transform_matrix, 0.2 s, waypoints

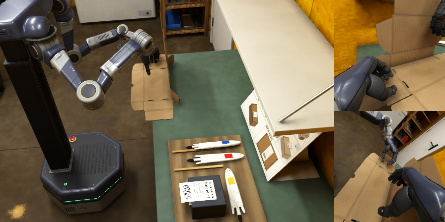R 483 -121 982, 9 0 -100, 10 99 1, 74, tips 15 2 124, 21 92 125, 4 92 125, -13 91 122, -28 91 108. L 496 98 863, 18 -67 -72, -93 13 -35, 22, tips 15 -28 124, 21 -65 126, 4 -65 125, -13 -65 121, -28 -67 109. Base. Camera 494 -1429 1870, 3 74 -67, 99 -9 -5
right matrix: -0.991 0.099 0.090 0.483 0.100 0.995 0.002 -0.121 -0.089 0.011 -0.996 0.982; gripper: 0.074; thumb: 0.015 0.002 0.124; index: 0.021 0.092 0.125; middle: 0.004 0.092 0.125; ring: -0.013 0.091 0.122; little: -0.028 0.091 0.108
left matrix: -0.329 -0.927 0.179 0.496 -0.727 0.127 -0.675 0.098 0.603 -0.352 -0.716 0.863; gripper: 0.022; thumb: 0.015 -0.028 0.124; index: 0.021 -0.065 0.126; middle: 0.004 -0.065 0.125; ring: -0.013 -0.065 0.121; little: -0.028 -0.067 0.109
base: 0.000 0.000 0.000

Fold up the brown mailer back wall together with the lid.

right matrix: -0.991 0.100 0.088 0.501 0.100 0.995 0.002 -0.121 -0.088 0.011 -0.996 0.926; gripper: 0.085; thumb: 0.015 -0.004 0.124; index: 0.021 0.097 0.125; middle: 0.004 0.097 0.125; ring: -0.013 0.098 0.122; little: -0.028 0.096 0.107
left matrix: -0.316 -0.935 0.160 0.495 -0.726 0.130 -0.675 0.097 0.610 -0.330 -0.720 0.849; gripper: 0.025; thumb: 0.014 -0.024 0.125; middle: 0.004 -0.065 0.126; ring: -0.014 -0.064 0.123
